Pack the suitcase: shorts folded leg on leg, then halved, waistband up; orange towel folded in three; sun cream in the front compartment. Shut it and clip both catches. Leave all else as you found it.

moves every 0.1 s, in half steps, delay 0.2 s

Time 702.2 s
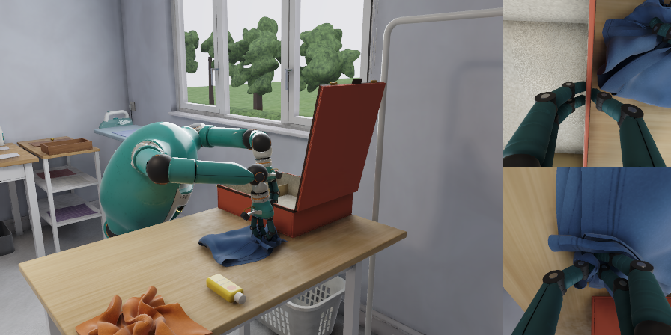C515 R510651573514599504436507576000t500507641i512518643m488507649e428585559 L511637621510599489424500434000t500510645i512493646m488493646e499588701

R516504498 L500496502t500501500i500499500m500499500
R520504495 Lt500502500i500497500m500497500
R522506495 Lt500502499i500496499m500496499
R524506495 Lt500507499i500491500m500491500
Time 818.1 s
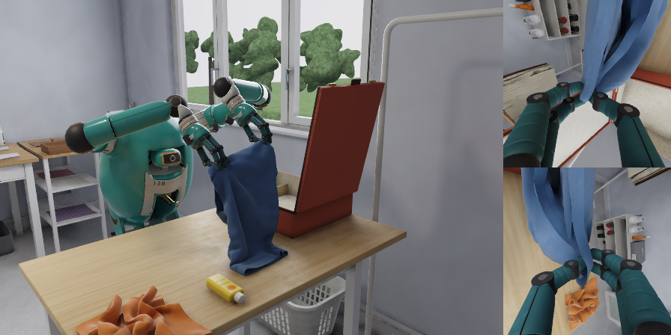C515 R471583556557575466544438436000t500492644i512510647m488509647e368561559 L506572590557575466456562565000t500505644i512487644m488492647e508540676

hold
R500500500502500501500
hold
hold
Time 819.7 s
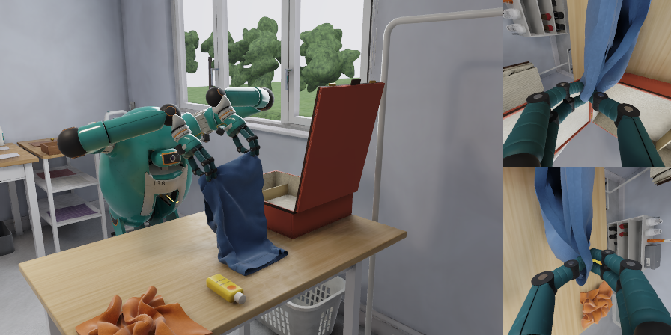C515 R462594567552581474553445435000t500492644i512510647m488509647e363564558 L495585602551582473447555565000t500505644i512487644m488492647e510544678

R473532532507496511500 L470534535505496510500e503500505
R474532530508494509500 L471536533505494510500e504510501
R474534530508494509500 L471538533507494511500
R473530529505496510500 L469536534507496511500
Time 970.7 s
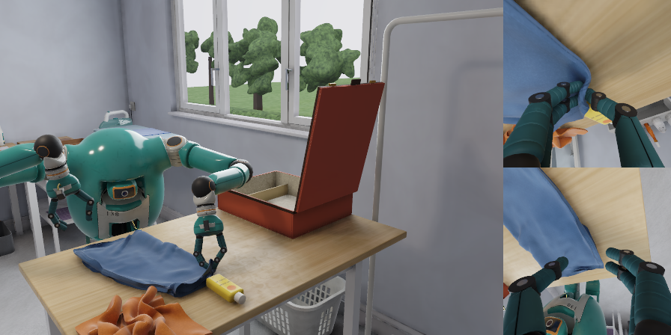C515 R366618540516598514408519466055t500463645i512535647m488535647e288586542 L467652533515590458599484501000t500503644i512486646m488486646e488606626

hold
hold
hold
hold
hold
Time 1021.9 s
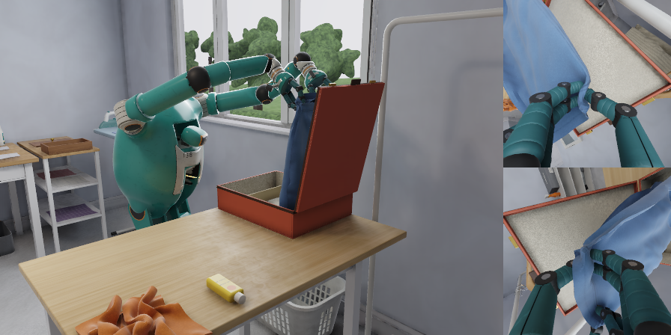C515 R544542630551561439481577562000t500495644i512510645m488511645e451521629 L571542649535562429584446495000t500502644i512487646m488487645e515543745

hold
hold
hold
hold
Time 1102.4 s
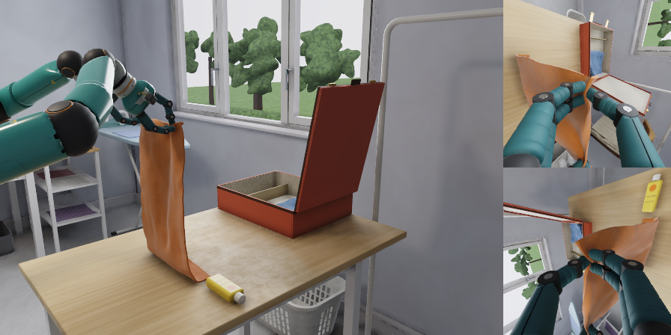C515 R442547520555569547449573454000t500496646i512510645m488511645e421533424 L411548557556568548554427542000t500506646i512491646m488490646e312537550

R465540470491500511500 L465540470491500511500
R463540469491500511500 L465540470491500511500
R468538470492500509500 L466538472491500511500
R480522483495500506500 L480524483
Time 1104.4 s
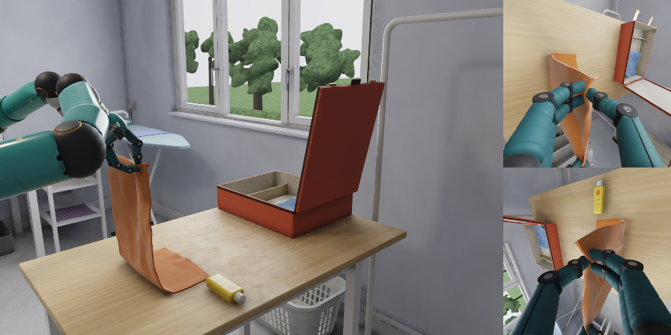C515 R423569504542584536438555444000t500496646i512510645m488511646e426541417 L392570540541584536565445552000t500506646i512491646m488490646e306546555

R465540470492500509500 L465542470491500511500
R465540470492500509500 L466542469491500511500e490510505
R466542469491500511500 L466542472492500509500e485494506
R468542470491500511500 L466540472492500509500e485496506
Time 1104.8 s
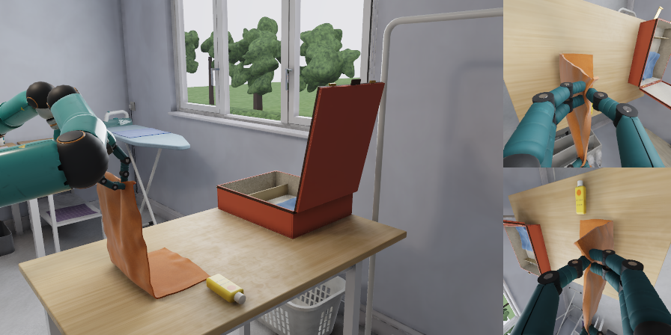C515 R415578497536588531434547441000t500496645i512510645m488511646e427545415 L384579534535589530569454555000t500506646i512491646m488490646e304549556

R465542470491500511500 L465540470491500511500
R465540470492500509500 L465542470491500511500
R466542472492500509500 L466542472492500509500
R466542472492500509500 L465542470492500509500
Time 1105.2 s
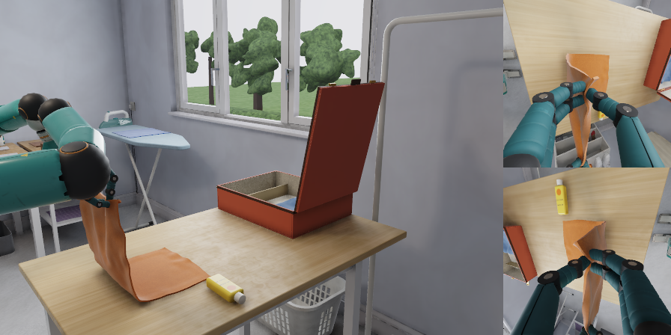C515 R406589490528593524431537438000t500496645i512510646m488511646e428550413 L375589526528593524573463558000t500506646i512491646m488490646e301551557

R465542470491500511500 L466542469491500511500
R465540470491500511500 L468542470491500511500
R466540469491500511500 L466542472492500509500
R465542470492500509500 L465542470492500509500
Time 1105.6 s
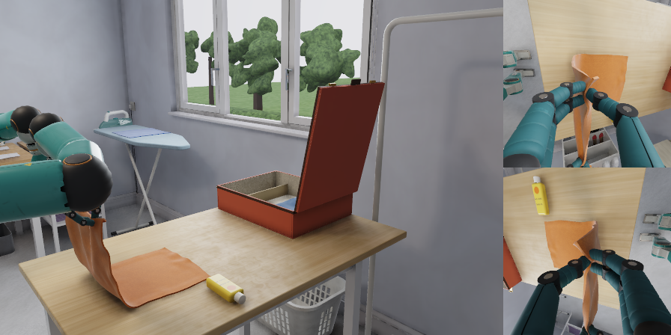C515 R399598483521596518428528436000t500496645i512511646m488511646e429555412 L367599519521596518575472560000t500506646i512490646m488490646e300555558

R465542470492500509500e500518497 L465542470491500511500
R465542470491500511500 L465542470491500511500
R466540472491500511500 L466540472492500509500
R469536474492500509500 L469538474492500509500
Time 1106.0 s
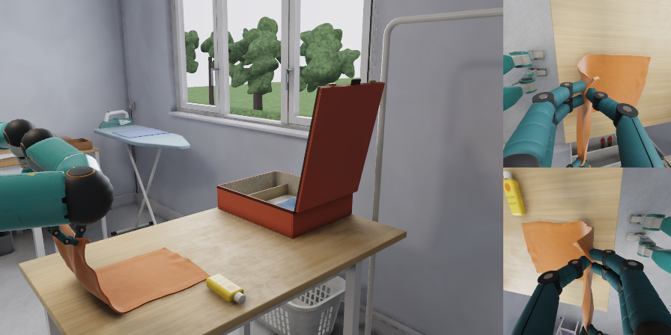C515 R392606477515598513427520435000t500497645i512511646m488511646e429559411 L360607513515598513576481562000t500506646i512490646m488490646e299561558

R474530478494500508500 L474532478494500508500
R480524483496500505500 L480524483495500506500
R488518487497500503500 L486516488
R494508492 L494508492499500502500
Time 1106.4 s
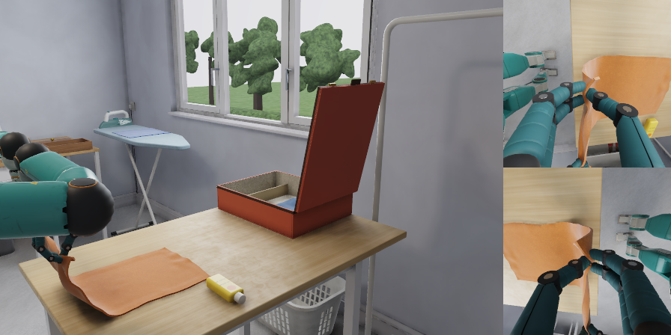C515 R385614471509599508426512434000t500497645i512511646m488511646e429564411 L353615508508599508577489562000t500506646i512490646m488490646e298566558

R498502499499500502500
L500500500
hold
L500502503
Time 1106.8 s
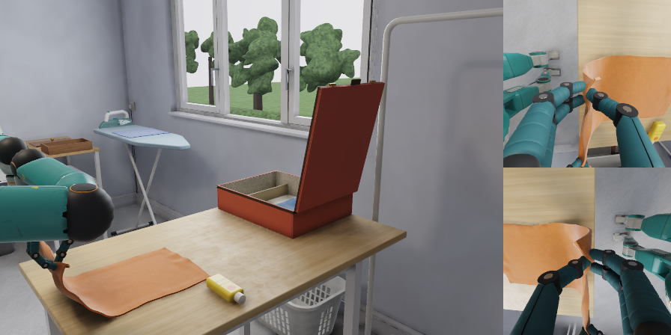C515 R384616470508599507426510434000t500497645i512511646m488511646e429565411 L353616506508599507577490562000t500506646i512490646m488490646e299566558

R506504505 L506506508
R515510513 L514510514
R526518519 L524516521
R532522524 L529522527
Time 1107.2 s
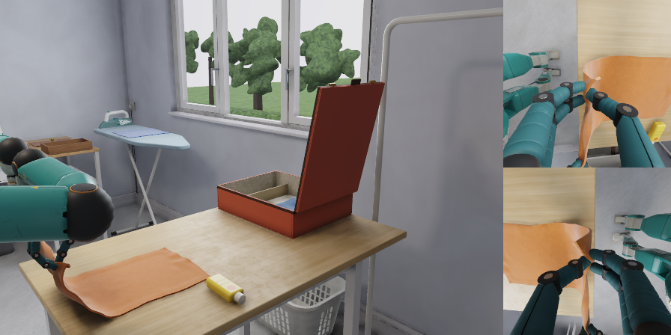C515 R386617472508599507426510434000t500497645i512511646m488511646e428565411 L354617508507599507577490562000t500506646i512490646m488490646e298567558

R532522527 L532526530498500499500
R532522527500498497500 L534524531
R534522528 L534522531i500522489
R535522530 L535522530
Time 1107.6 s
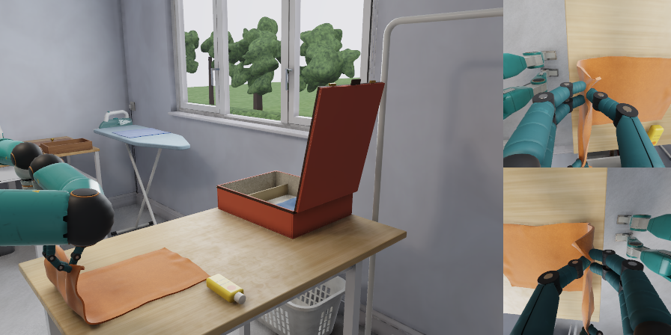C515 R392621477508599507426510434000t500497645i512511646m488511646e428568411 L360622513508600506577490562000t500506646i512490646m488490646e298570557

R535522530 L534522531
R535522530 L534522531
R535522530 L534522528
R532524530 L532522530
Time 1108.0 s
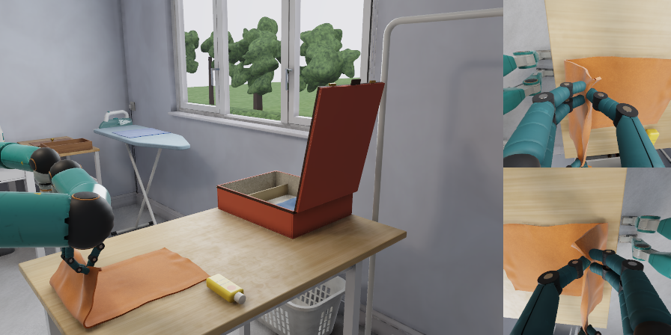C515 R400626483508599506426510433000t500497645i512511646m488511646e427570413 L368627520508600506577490562000t500506646i512490646m488490646e300572556

R534524528 L532524530501500498500
R532524527 L532526527
R531526526 L531528526
R529530525 L531528526
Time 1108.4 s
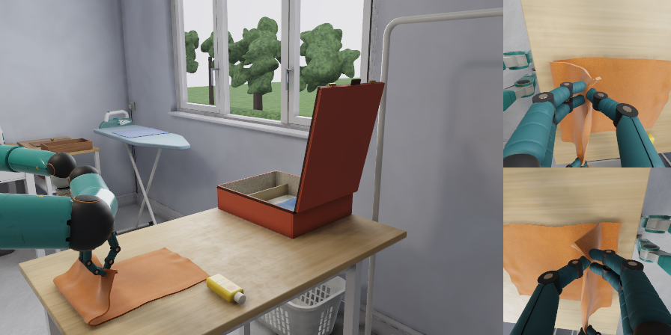C515 R408632491508599506426510433000t500497645i512511646m488511646e426572416 L376633527508600506578490562000t500506646i512490646m488490646e303574555

R529532525502500501500 L528530526500500500500
R529532525 L529532525
R527534523500500500500 L526534525
R527536523 L526536525500500500500
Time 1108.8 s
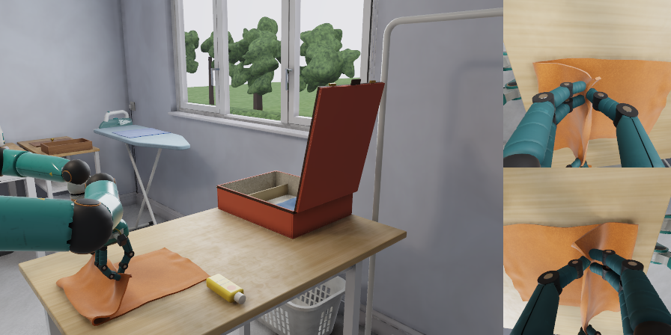C515 R414639496507600507426510433000t500497645i512511646m488511646e424575419 L383640533507600506578491562000t500506646i512490646m488490646e307577552

R525536524500500500500 L525536524
R524536521 L524536521500500500500
R521536518500500500500 L523534519
R520532517 L520532517
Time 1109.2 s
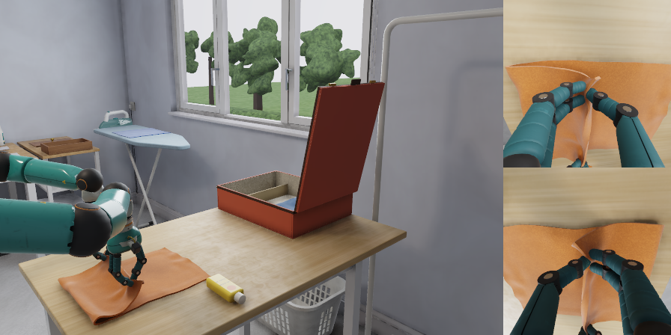C515 R419646501507600506426509433000t500497645i512511646m488511646e421579424 L388647537507600505578491562000t500506646i512490646m488490646e311580549

R515524513 L514524512
R509516508500500500500 L508516509
L503508503
R502502501 L500504500
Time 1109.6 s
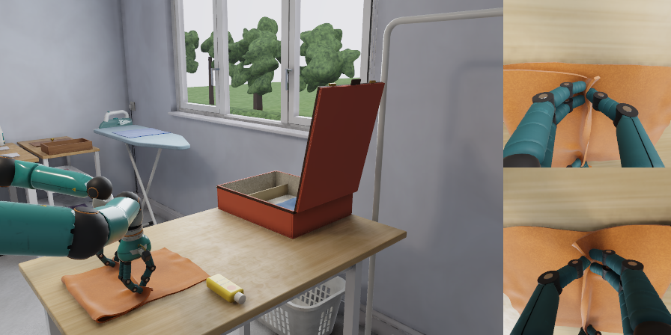C515 R423652504507600506426509433000t500497645i512511646m488511646e419581427 L392653540507600505578491562000t500506646i512490646m488490646e314582546

hold
hold
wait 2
R497502503 L499502504
R496504507 L496504507
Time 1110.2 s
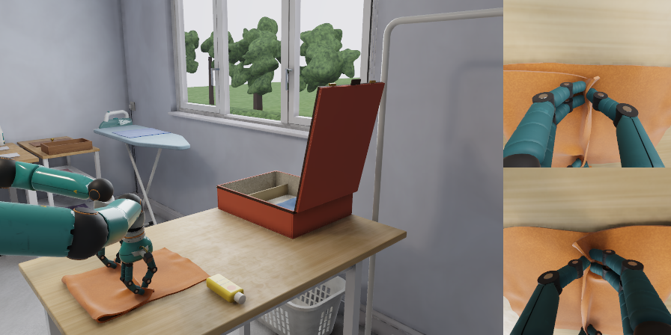C515 R423653504507600506426509433000t500497645i512511646m488511646e419581428 L392654540507600505578491562000t500506646i512490646m488490646e314583546

R495506509 L495506509
R495504509 L496506507
hold
L500500503
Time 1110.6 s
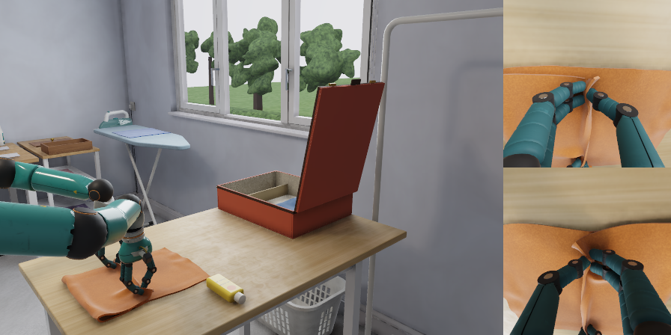C515 R422654506507600506426509433000t500497645i512511646m488511646e418582429 L391655542507600505578491562000t500506646i512490646m488490646e314583547

R500502500
hold
L500500500
hold
hold
R501502498 L500502500
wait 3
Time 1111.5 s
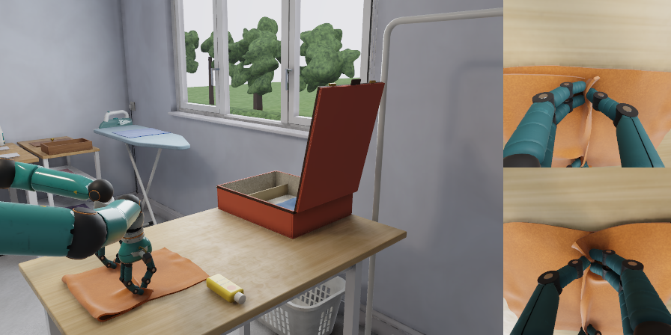C515 R422654506507600506426509433000t500497645i512511646m488511646e417582429 L391655542507600505578491562000t500506646i512490646m488490646e314583547

Rt500523485i500483492m500483492 Lt500475485i500519491m500517492
Rt500506494i500494497m500494497 Lt500491493i500506496m500506497
Rt500487499i500507500m500507500 Lt500511499i500492500m500492500
Rt500480501i500512501m500512501 Lt500518500i500487501m500487501
Rt500479502i500514502m500514502 Lt500519500i500485501m500486501
Rt500488501 Lt500511501i500487501
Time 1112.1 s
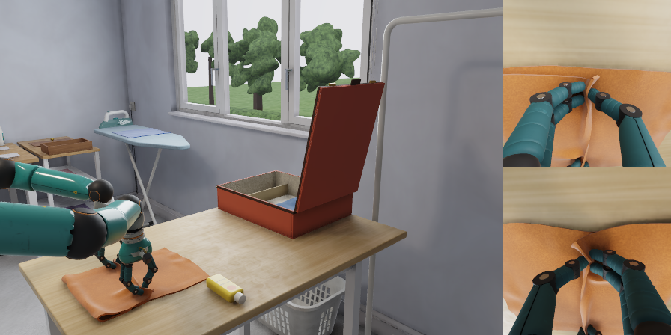C515 R423654506507600506426509433018t500482645i512518646m488518646e417582429 L391655542507600505578491562019t500518645i512483646m488482646e314583547

R499500502t500496500m500504501 Lt500503500i500491500m500494500
Rt500501500i500504500
Rm500501500 Lt500499500m500498501
Ri500502500 Li500498501
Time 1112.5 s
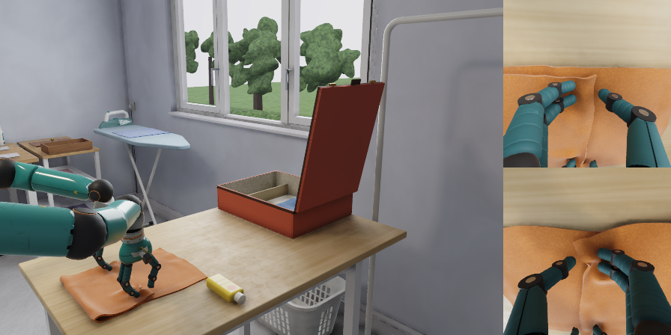C515 R423654506507600506426509433031t500476646i512524646m488524647e417582429 L391655542507600505578491562033t500524645i512473646m488475647e314583547

Li500499501
Li500500501
Ri500500501 Li500500501m500500501
Li500501501
Lm500501500
Li500502500
Rm500500501
Ri500499500 Li500502500
hold
R502494501t500492500i500509500m500509500 L500494500t500508500i500492500m500491500
R502484501t500490500i500513500m500513500 L502484501t500510500i500488499m500487499
R504472501i500513499m500513499 L504472501i500488499m500488499
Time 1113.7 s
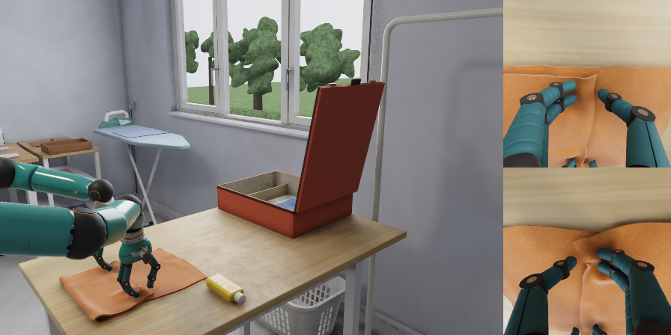C515 R422654506507600506426509433033t500474646i512525647m488525647e417582429 L391654542507600505578491562033t500526646i512475647m488475647e313583547

R506460502i500504499m500504499 L506460502i500495500m500496500
R510458503500502500500i500499500 L509456505502500501500i500500501
R515462507501502498500m500498500 L512460510503498500500i500502500m500502500
R523466509503502497500 L518466516503496497500
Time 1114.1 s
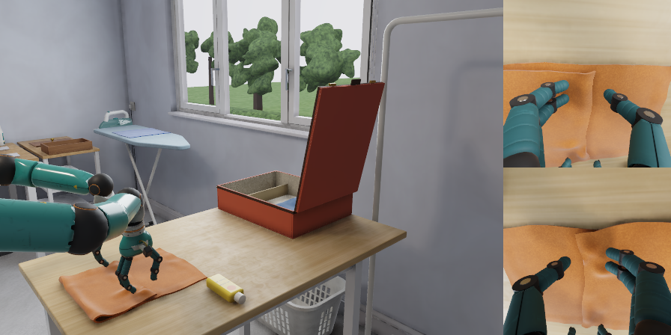C515 R423647506507600506426509433051t500466646i512535646m488535646e419578429 L392648543507600506578491562052t500534646i512465647m488465646e314579548

R532468512503502497500 L525466524m500501500
R537472513503502497500 L527472523503498497500
R537478515503500497500 L527478523503498497500
R532486514503500497500 L524486521503498497500
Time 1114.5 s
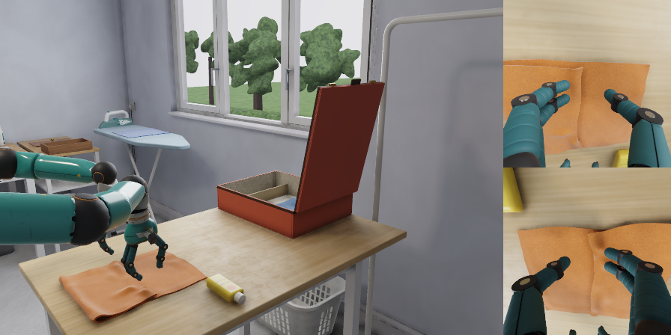C515 R429639509509599508425512435050t500466646i512533647m488533647e419574431 L396640547508599508576489564050t500534645i512467647m488467646e317575547

R525490511 L520490520
R516494506 L512494513
R509498502
hold
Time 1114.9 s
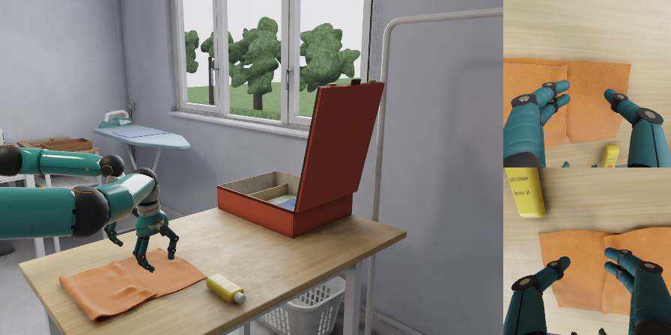C515 R436636511510599509425514435050t500466646i512533647m488533647e418572433 L401637551510599509575487564050t500534645i512467647m488467646e321573545

hold
hold
R500498500 L500500500
Re510500495 L500498500e499502510
R500498500 Le499504517
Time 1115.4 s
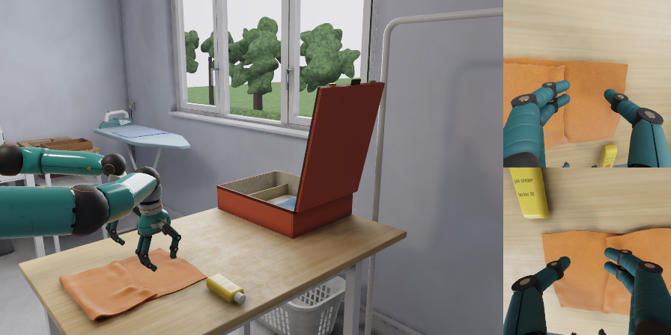C515 R436636511511599509425514435050t500466646i512533647m488533647e418572433 L402637552510599509575486564050t500534645i512467647m488467646e321573545

R500500500500500500500e524512494 L501500498e499510523
Re526510494 L503492500501500498500e498510527
Re528516495 Le498516530
R500494500e531520495 Le501520530
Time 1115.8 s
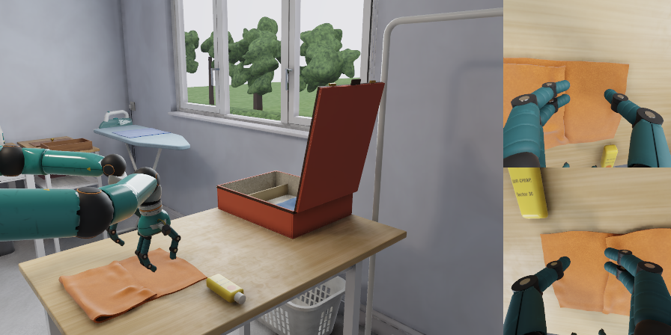C515 R436636511511599509425514435050t500466646i512533647m488533647e423574432 L402637551510599509575486564050t500534645i512467647m488467646e321575549

Re531522497 Le504524529
Re530526499 Le504528529
Re528528500 Le505530528
Re526530501 L501496498e506530524
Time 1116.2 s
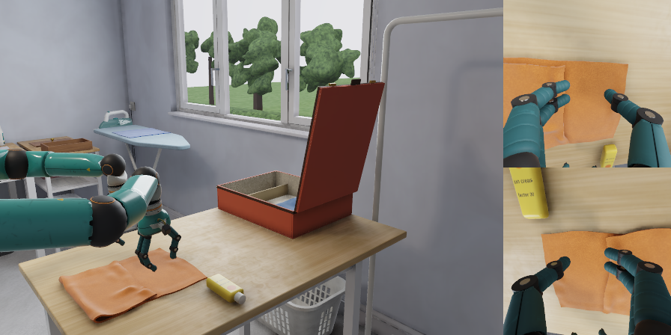C515 R436636511511599509425514435050t500466646i512533647m488533647e429579432 L402637551510599510575486564050t500534645i512467647m488467646e321580556

R502496501e521528502 Le507528519
Re519528503 L501498498e507528516
R500500500e517530504 L500500500e507530516
R500500500e515530504 L500500500497500500500e507530514
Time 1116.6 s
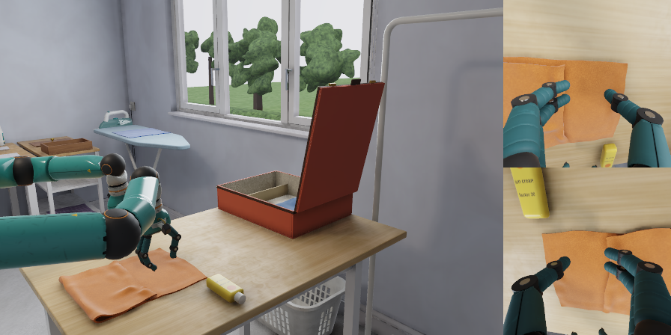C515 R436636511511599509425514435050t500466646i512533647m488533647e434586432 L402636551511599510575485564050t500534645i512467647m488467646e323587560

Re512528505 Le507530511
Re510526506 L501500498e509526508
R500502500e508528506 Le509526508
Re508526506 L500502500e508526506
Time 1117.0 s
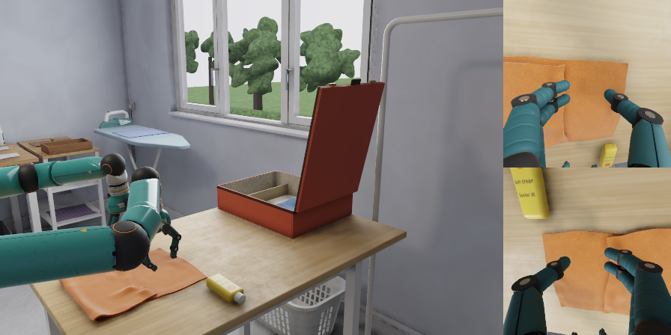C515 R436636511511599509425514435050t500466646i512533647m488533647e437592433 L402637551511599509575486565050t500534645i512467647m488467646e324594563

Re505522507 Le507522504
Re503518505 Le507518504
R500502500e505514504 Le506514502
Re503512503 L500504500
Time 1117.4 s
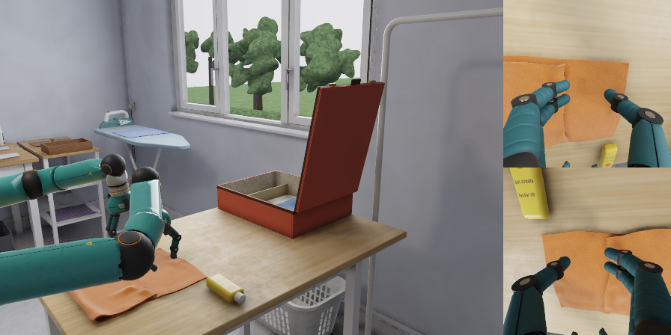C515 R436636511511599509425514435050t500466646i512533647m488533647e438597435 L402637551511599509575486565050t500534645i512467647m488467646e326598564

L500502500
R500502500e500508503 Le503508500
hold
hold
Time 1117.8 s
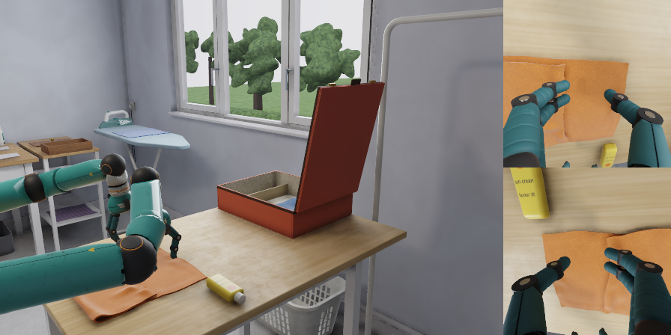C515 R436636511511599509425514435050t500466646i512533647m488533647e439599435 L402637551511599509575486565050t500534645i512467647m488467646e326601564

hold
hold
hold
E500490
E500469
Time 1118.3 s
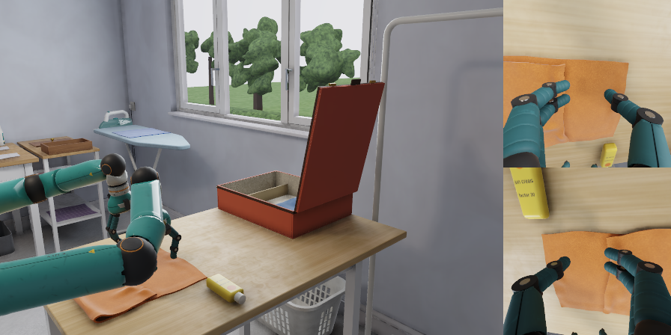C515 R436636511511599509425514435050t500466646i512533647m488533647e439600435 L402637551511599509575486565050t500534645i512467647m488467646e326601564

E500447
E500440
E500455
hold
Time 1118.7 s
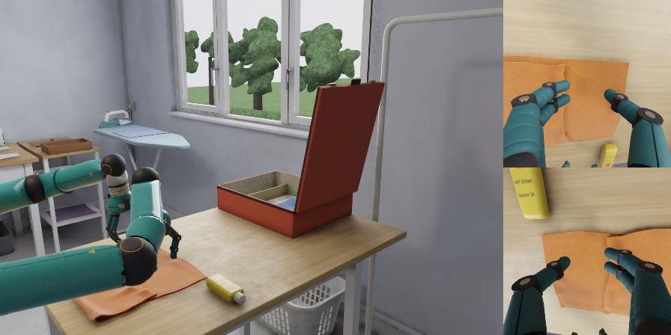C515 R436636511511599509425514435050t500466646i512533647m488533647e439600435 L402637551511599509575486565050t500534645i512467647m488467646e326601564

hold
hold
hold
hold
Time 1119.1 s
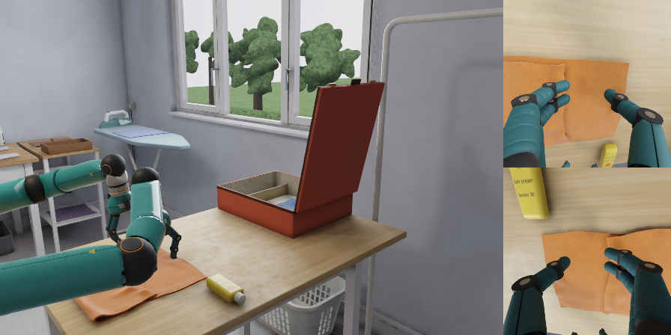C515 R436636511511599509425514435050t500466646i512533647m488533647e439600435 L402637551511599509575486565050t500534645i512467647m488467646e326601564

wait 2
B508500500
B520500500
B528500500
B524500500
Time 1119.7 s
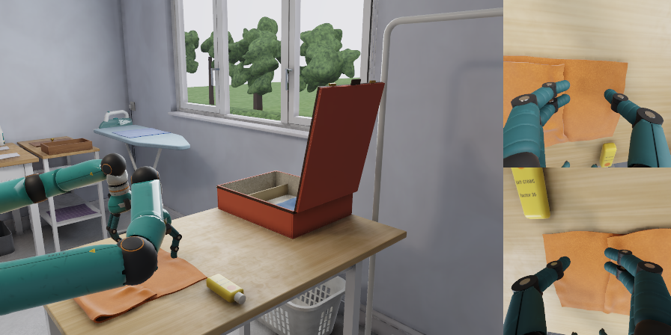C515 R440636514511599509425514435050t500466646i512533647m488533647e442600438 L405637555511599509575486564050t500534645i512467647m488467646e329601567

B511500500
hold
hold
hold
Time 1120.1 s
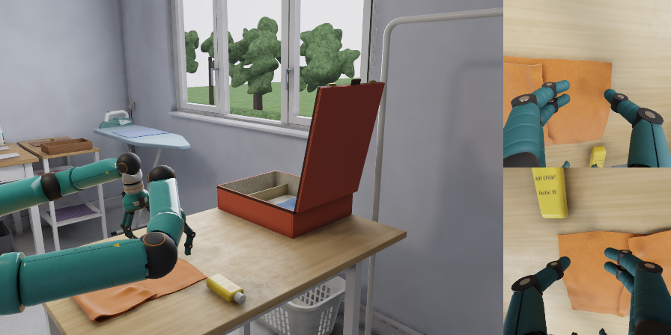C515 R444636518511599509425514435050t500466646i512533647m488533647e447600442 L409637558511599509575486565050t500534645i512467647m488467646e334601571

hold
hold
hold
R508506506499500502500t500501500i500499500e499492502 L506506505499500502500t500499500
